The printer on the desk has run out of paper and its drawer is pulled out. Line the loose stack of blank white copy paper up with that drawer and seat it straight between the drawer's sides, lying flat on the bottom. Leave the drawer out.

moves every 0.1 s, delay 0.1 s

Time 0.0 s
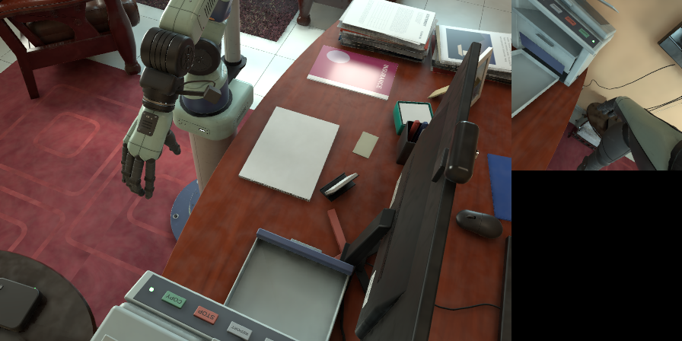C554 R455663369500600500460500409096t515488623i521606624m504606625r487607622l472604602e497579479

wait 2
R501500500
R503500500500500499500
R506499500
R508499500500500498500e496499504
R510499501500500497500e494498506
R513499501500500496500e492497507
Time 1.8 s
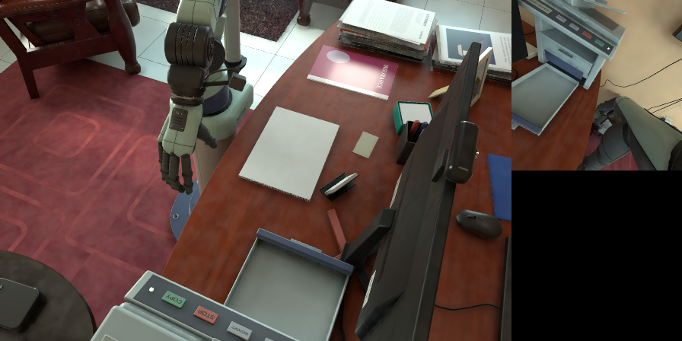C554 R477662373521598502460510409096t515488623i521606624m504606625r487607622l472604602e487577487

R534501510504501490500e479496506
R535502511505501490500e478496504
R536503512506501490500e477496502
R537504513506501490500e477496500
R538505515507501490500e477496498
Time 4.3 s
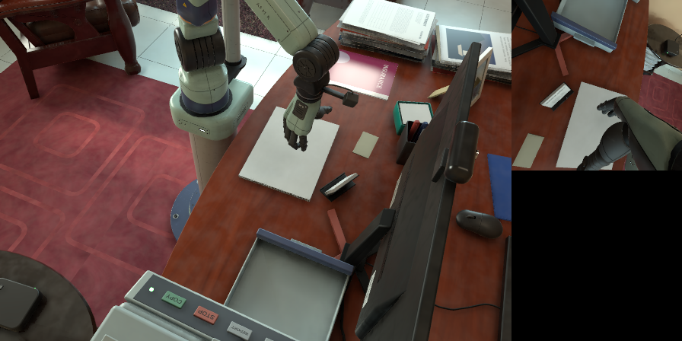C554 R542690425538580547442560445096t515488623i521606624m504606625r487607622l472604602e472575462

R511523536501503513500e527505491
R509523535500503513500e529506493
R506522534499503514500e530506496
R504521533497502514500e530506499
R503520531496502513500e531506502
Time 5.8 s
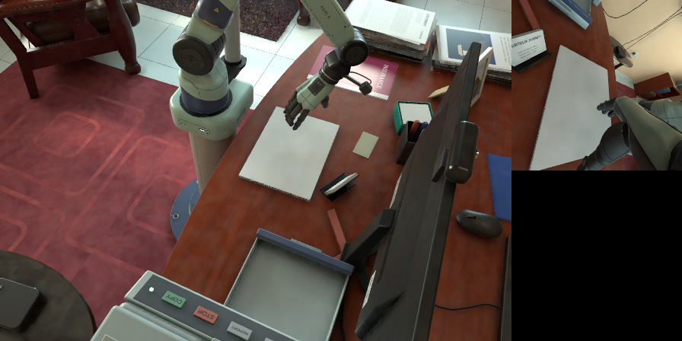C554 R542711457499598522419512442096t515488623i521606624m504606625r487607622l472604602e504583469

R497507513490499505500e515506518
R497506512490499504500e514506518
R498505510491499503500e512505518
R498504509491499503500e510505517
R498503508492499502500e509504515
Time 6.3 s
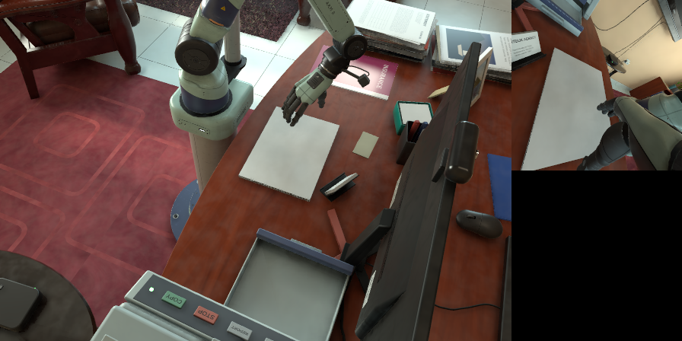C554 R541714461493599508420500440096t515488623i521606624m504606625r487607622l472604602e510585476

R498502507493499502500e507504513
R498502506494499501500e505503512
R498502505494499501500
R499501504
R499501503496500501500
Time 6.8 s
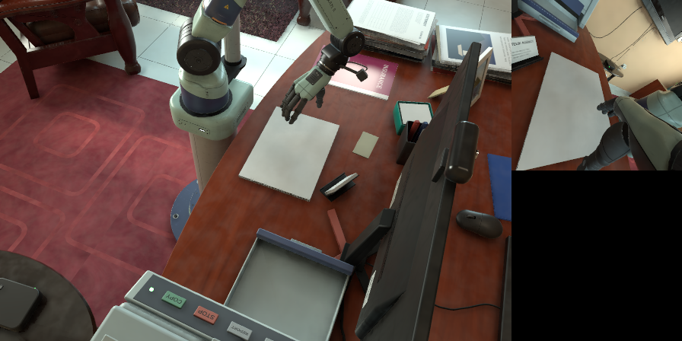C554 R540715463491600499421493439096t515488623i521606624m504606625r487607622l472604602e512586481

hold
hold
hold
hold
R500504500
R499510500
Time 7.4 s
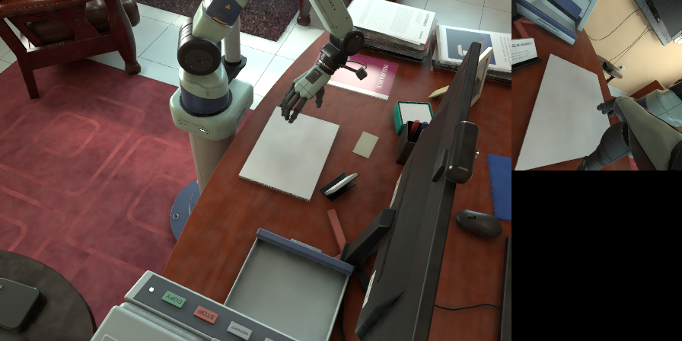C554 R540715464491600497421491440096t515488623i521606624m504606625r487607622l472604602e513587482

R499518500
R498523500499500500500
R499523499
R499520498
R498515496
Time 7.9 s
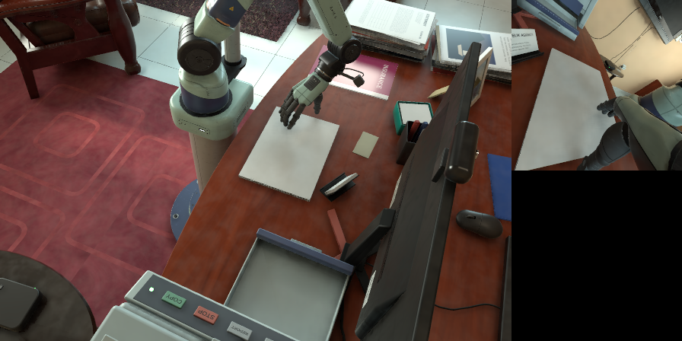C554 R540723463491600496421490440096t515488623i521606624m504606625r487607622l472604602e519591482

R496511494
R493507491500501500500
R490505488
R486505484501502499500
R483504481501503499500
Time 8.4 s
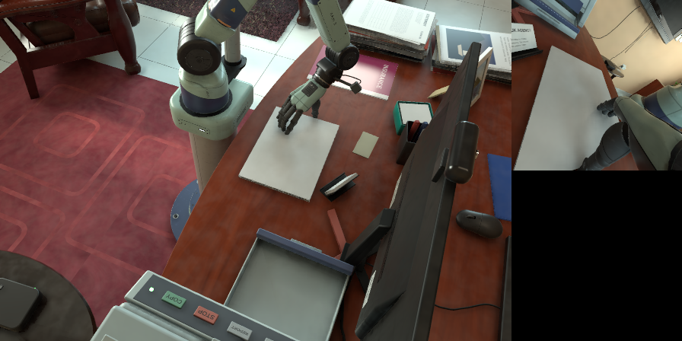C554 R537725460490599496420489441096t514484622i521606624m504605624r487607622l472604602e520592481

R479504478501504499500t502504502m501502501
R476504476501505499500t502505502
R473504472501506498500t503506502
R470504470501507498500t503506502m499502501
R469504468501507498500t504507503m499503502
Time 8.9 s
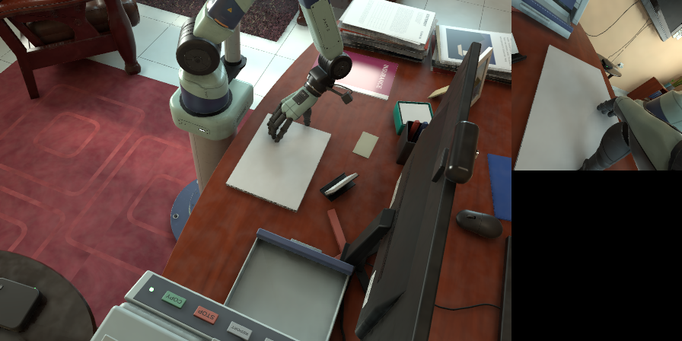C554 R528725451489599497417489446096t513485622i521606624m505606624r487607622l472604602e517590477

R468504468500507499500
R468504467500507498500m498502502
R468504467501507498500t505506502m498501501
R468504467501507498500
R468504467501507498500t505505502
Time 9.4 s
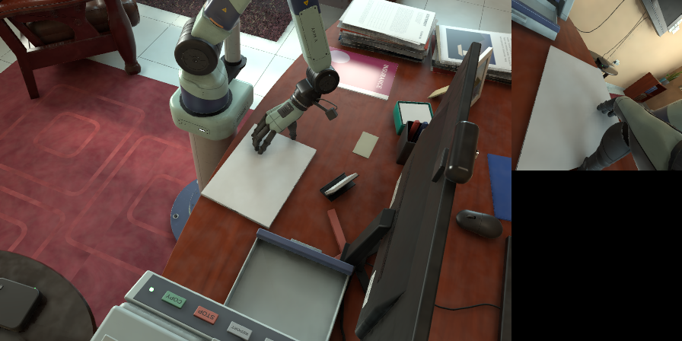C554 R516725438489599498412489453096t514488623i521606624m504609626r487607622l472604602e515588471

R468504467500507498500t505505502m499499501
R468503467500507499500m500495501
R468503467500507499500m500493501
R469503467500507499500t503508503m501492501
R469503467500506499500t502509503
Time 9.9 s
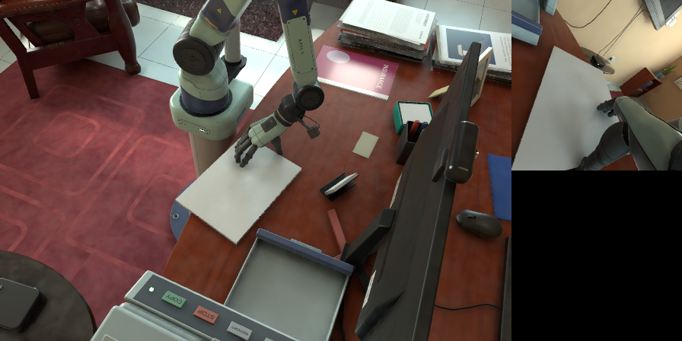C554 R504725425490599499408490462096t517485622i521606624m502611625r487607622l472604602e512588465

R470503468500506499500t501510503m502491501
R472503470500505499500
R474502472500505500500t500512504m502490502
R477502475
R480502478500503499500t501513504m502489502
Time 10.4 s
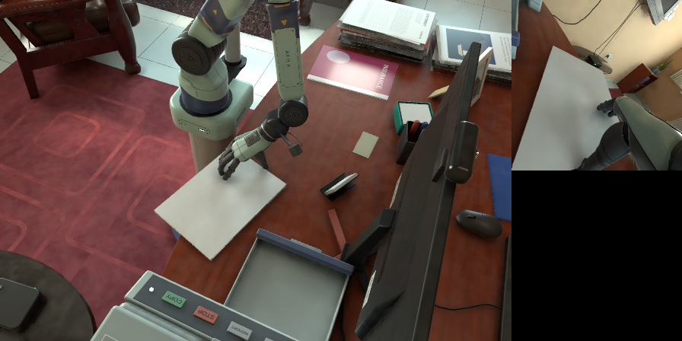C554 R494725413490599500406490468096t516486622i521606624m504609625r487607622l472604602e511588458

R483502481500503499500
R486500484m501490502
R491497489500502499500t501512503m501490502
R495492495499502497500t500508502i500495501m500489501r500494500l500496502
R496486498499503494500t499501500i500488501m500487500r500488500l500491505
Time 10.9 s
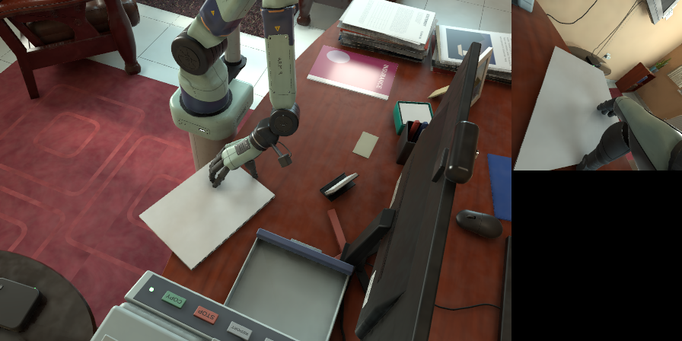C554 R489724408490600500405491471095t516493624i521605625m505600626r487606622l472604603e509588456

R494480498498504491500t500497499i500486501m499489499r500488500
R487477494497506487500t500496499i500488500m499489500r500488500l500494503
R479476490495507483500i500490500m500495500r500489500l501492503
R471477486494509480500i500496500m500495500r500495500l501491502
R466478484494510478500t500502501i500501500m501500500r500495500l501496502
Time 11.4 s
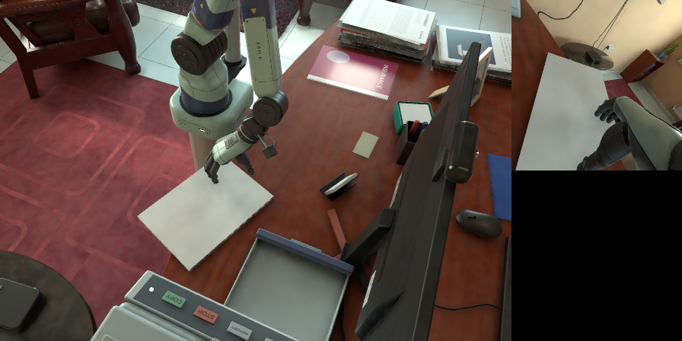C554 R484716405509600495403507478082t515489623i521586625m504587625r488587622l473590609e492579461

R464480483494511477500t500521503i500494500m500495499l500497500
R463481483494511477500t500508501i500495500m500495500r500496500l500495500
R462485486493511477500t500510500i500489500m500488500r500488500l500487500
R463490490493510477500t500504499i500489500m500489501r500488500l500488500
R462495495493510477500t500507499i500495500m500495500r500494500l500495500
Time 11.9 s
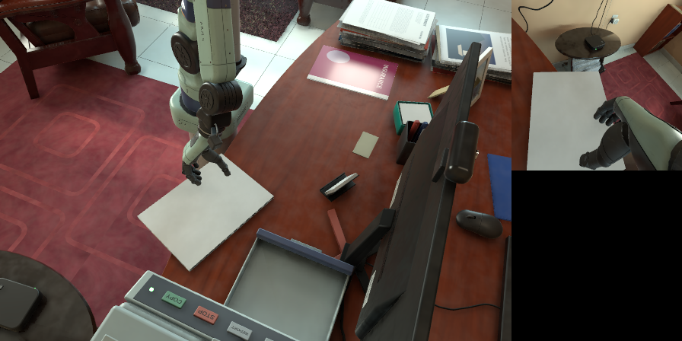C554 R471709398539591484408538491058t515503625i521577626m504576625r488576622l473577609e473574468

R462499500494510477500t500509500i500495500m500496500r500496500l500497500
R462501502494511477500t500509500
R462502503494511478500t500511500
R462503502493511478500t500503500i500498500
R462503502493510478500t501514498i500492498m500496499
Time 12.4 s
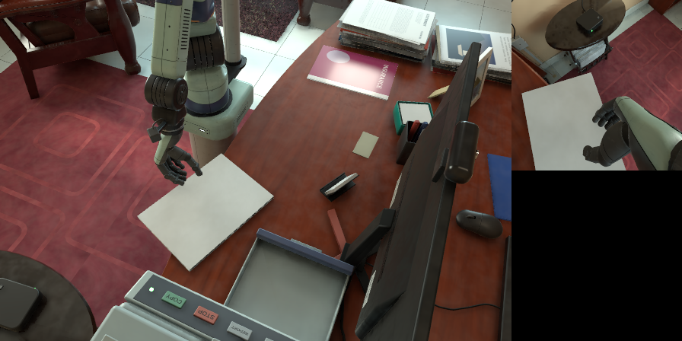C554 R457708398562573470424565500041t515516625i521572626m504572625r488572622l473574609e466574466

R462503502493510477500t500505500i500500499m499500500
R463503502492510477500t500511498i500497499m500498499
R464503502492511477500t499499500i500504501m500502500
R467504503492511477500
R473506505493511477500i500503501
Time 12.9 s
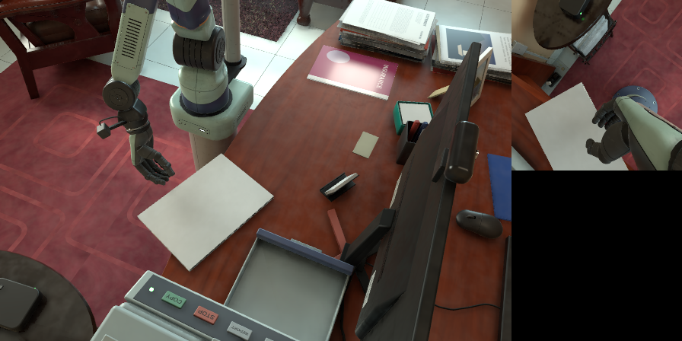C554 R443709399575547454448586503033t515523624i521570625m504571625r488572622l473574609e455577453

R481509509493510477500
R490511513493510477500e457523464
R497514517493510477500
R501515518494510478500
R503514517495510479500
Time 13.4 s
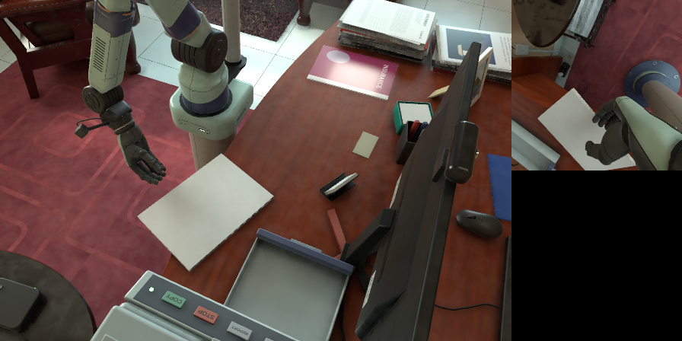C554 R439712403578517440478598499035t515522624i521572626m504572625r488572622l473574609e438587438

R503511514496508483500
R502508510496506487500
R501505506
R500502503499502496500
hold
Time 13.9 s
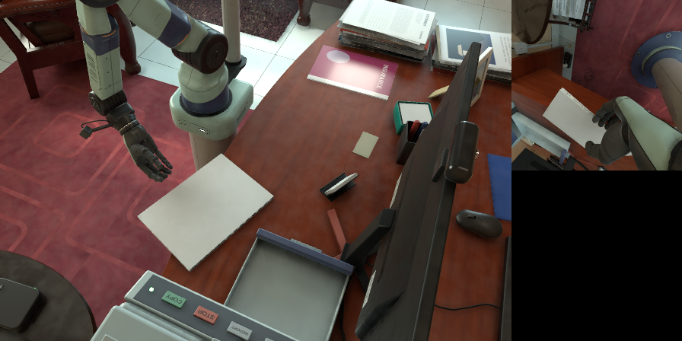C554 R439715407575501433495600496035t515522624i521572626m504572625r488572622l473574609e426594433

R500500500
hold
hold
R501506499500500499500
R502513498499501497500
R504525496499501495500
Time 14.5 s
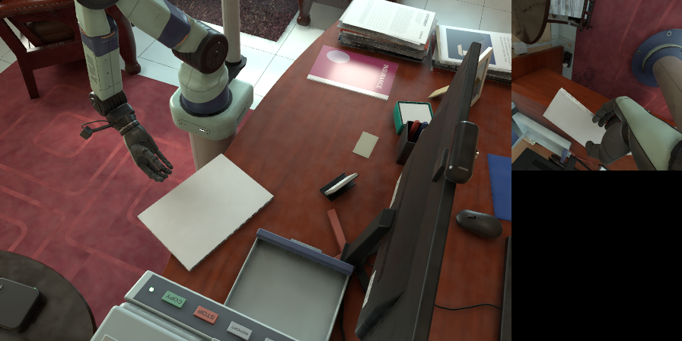C554 R439716406574500433497600496035t515522624i521572626m504572625r488572622l473574609e424596432

R506534494498502493500
R509535491499502493500
R513529487499502494500t500504501i500494500m500496501r500495500l500495500
R517519484
R519510481500501498500t500505500i500495500m500495500r500495500
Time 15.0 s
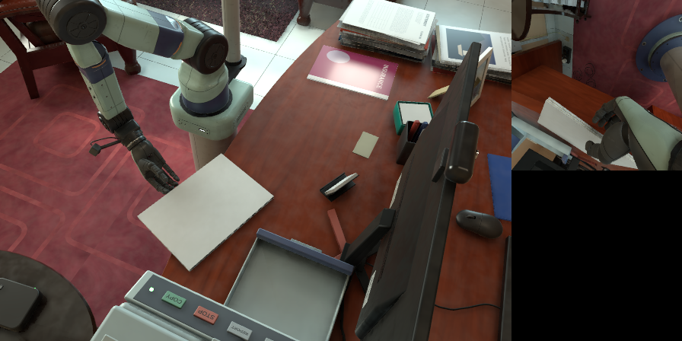C554 R443728402572492431505600494029t515524625i521568626m504569626r488569622l473571609e413611423

R521504479t500505499i500497499m500498499l500498500
R522501479t500502500i500500499m500498500
R522501480i500501500e515499489
R520500482t500499500e515499489
R517500484
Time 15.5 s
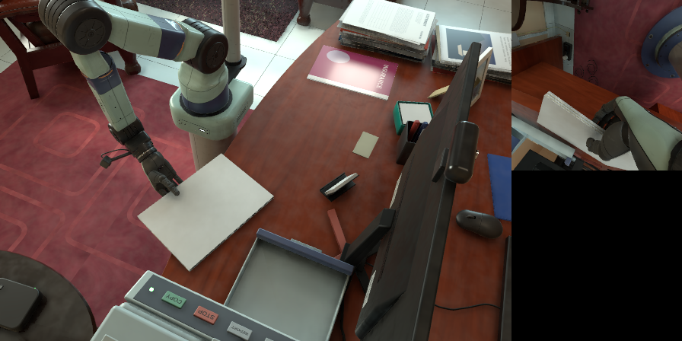C554 R452729394572491431506600494024t515528625i521567625m504566626r488567622l472569609e417611419

R514500487
R510500490i500499500
R507500493
hold
hold
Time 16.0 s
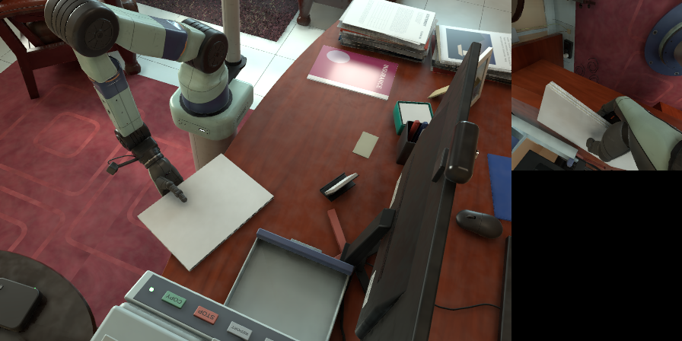C554 R456729390572492431506600494024t515527624i521566625m504566626r488567622l472569609e420611417

hold
Rt500505500i500495500m500494500r500495500l500495500
hold
Ri500495500m500494499r500494500l500495500
Rt500504500i500495500m500494499r500494500l500495500
Rt500504500i500495500m500494500r500494500l500495500
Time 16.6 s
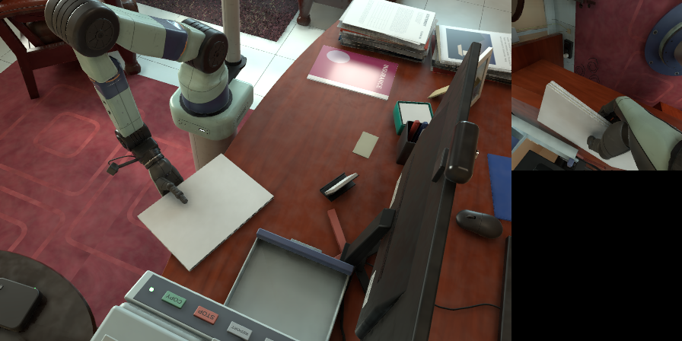C554 R456729390572492431506600494014t515532624i521561625m504560625r488561622l472564609e421611417

Rt500504500i500494500r500494500l500495500
Rt500499500i500494500m500501500r500494500l500495500
Rt500501500i500497500m500498499r500499499l500494500
Rt501517494i499492496m500494497r500497498l500494500
Rt504532486i499485492m500490496r501494498
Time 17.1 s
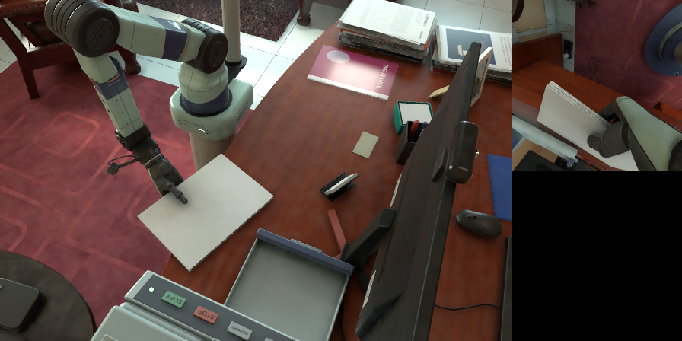C554 R456729390572492431506600494009t515532625i521556626m504557625r487556622l472555609e420611417

Rt506541478i499479489m501488494r501494498l501497499
R500498500l502497499
R500496500t505539479r501493497
R500493500m500488494l501497499
R500488500
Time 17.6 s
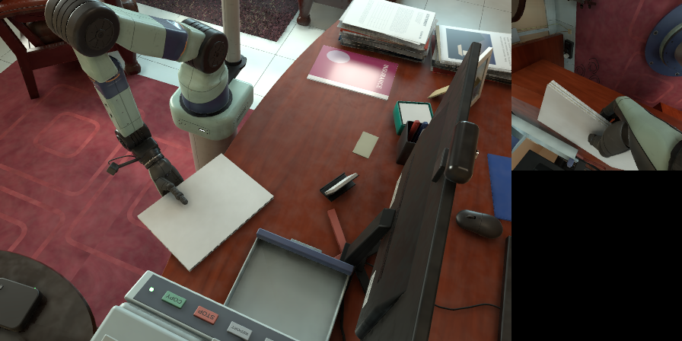C554 R456728390572492431505600494005t515535624i519555625m505555625r488555622l472554609e421610418

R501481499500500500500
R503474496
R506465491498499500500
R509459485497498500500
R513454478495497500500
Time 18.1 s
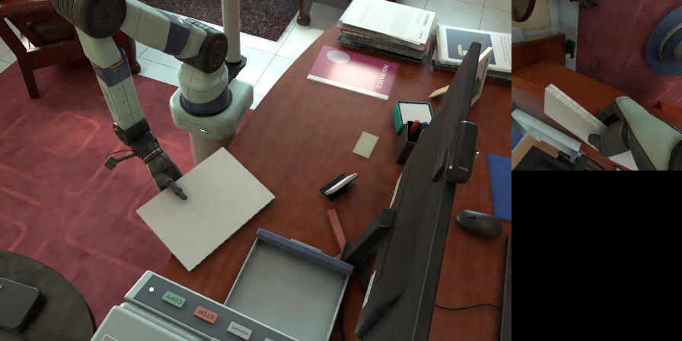C554 R457719389572492432504600493005t515535624i518556625m503555625r488554622l472551609e428599425

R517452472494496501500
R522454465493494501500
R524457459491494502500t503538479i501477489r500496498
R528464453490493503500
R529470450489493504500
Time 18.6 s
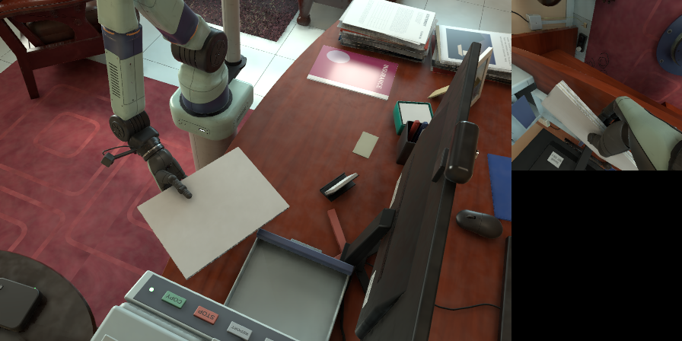C554 R465701376577489438502599485005t517536624i520556625m503555625r487553621l473551608e442587435

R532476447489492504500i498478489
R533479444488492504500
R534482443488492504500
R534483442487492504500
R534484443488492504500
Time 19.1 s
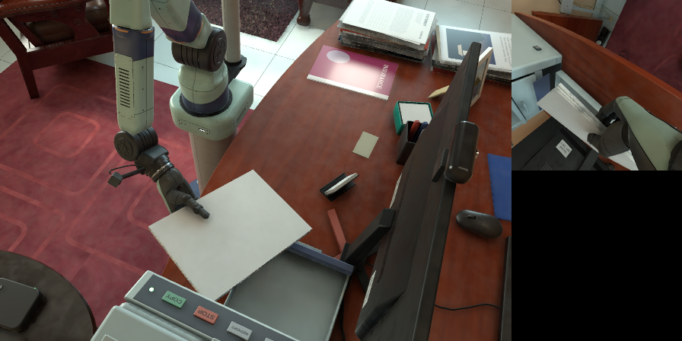C554 R478692355585486449498595470005t517535624i522556625m504555625r487554621l473551608e447588431

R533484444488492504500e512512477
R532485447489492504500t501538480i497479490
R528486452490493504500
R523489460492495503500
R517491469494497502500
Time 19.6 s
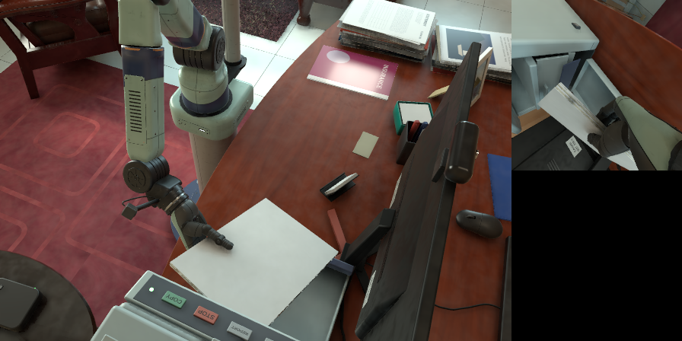C554 R491686334591485461496589455005t517536624i521556625m504555625r487554621l473551608e452592423

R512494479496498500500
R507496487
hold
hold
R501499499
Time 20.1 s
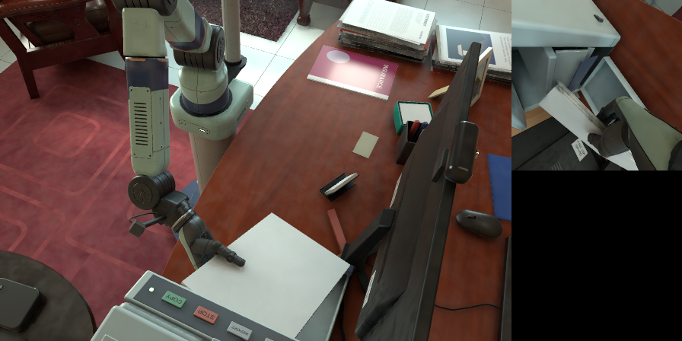C554 R495684327592485464495587451005t516536624i521556625m503555625r487554621l473551608e452594420

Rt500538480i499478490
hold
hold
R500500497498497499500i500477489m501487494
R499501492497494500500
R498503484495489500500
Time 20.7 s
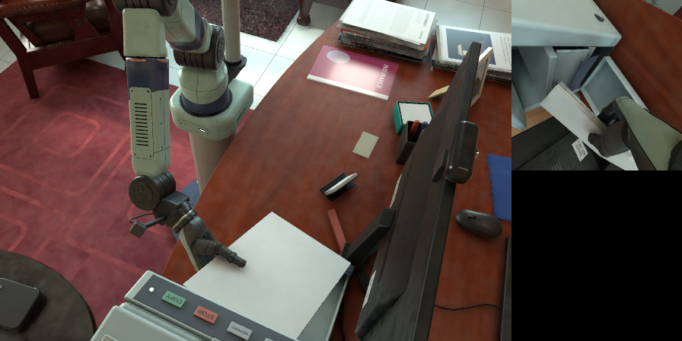C554 R496684327593485465496587451005t516536624i521557625m503555625r487554621l473551608e452595419

R498505477494484501500
R499507474494482501500
R501509475494483501500
R506511481494488501500
R511513487
